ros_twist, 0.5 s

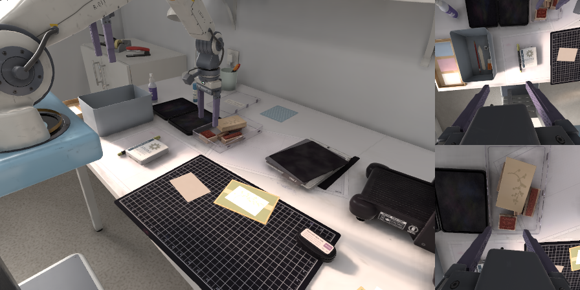R 789 -46 84, 0 0 -100, -9 -100 0, 69. L 555 137 291, 0 0 -100, 0 -100 0, 80. Camera 245 -653 484, 59 61 -53, 73 -69 3

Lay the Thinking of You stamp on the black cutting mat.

right_twist: {linear: {x: 0.001, y: 0.001, z: -0.016}, angular: {x: -0.01, y: 0.00, z: -0.01}}
right_gripper: {position: 0.069}
left_twist: {linear: {x: 0.000, y: 0.000, z: 0.000}, angular: {x: 0.00, y: 0.00, z: 0.00}}
left_gripper: {position: 0.080}
